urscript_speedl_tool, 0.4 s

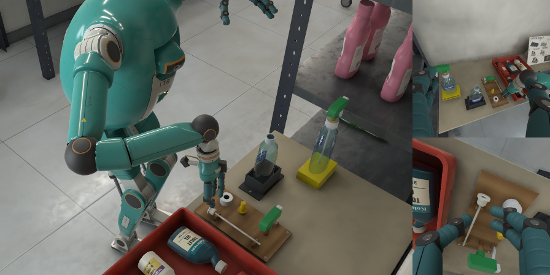R 78 1004 847, 17 98 -13, 29 7 95, 26, tips 0 -22 146, 12 21 146, -12 21 146. L 148 597 1141, 44 42 -79, -86 -5 -50, 126, tips 0 75 145, 12 -74 147, -12 -74 147. Base. Camera 1090, 4 68 74, 100 -6 0

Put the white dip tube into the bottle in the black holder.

speedl(in_tool([0.010, 0.001, 0.026, 0.00, 0.00, 0.00]), a=5) # right
rq_move(201) # right
set_thumb([0.000, 0.000, 0.000]) # right
set_index([0.000, 0.000, 0.000]) # right
set_middle([0.000, 0.000, 0.000]) # right
speedl(in_tool([0.000, 0.000, 0.000, 0.00, 0.00, 0.00]), a=5) # left
rq_move(0) # left
set_thumb([0.000, 0.000, 0.000]) # left
set_index([0.000, 0.000, 0.000]) # left
set_middle([0.000, 0.000, 0.000]) # left
set_base([0.000, 0.000, 0.000])
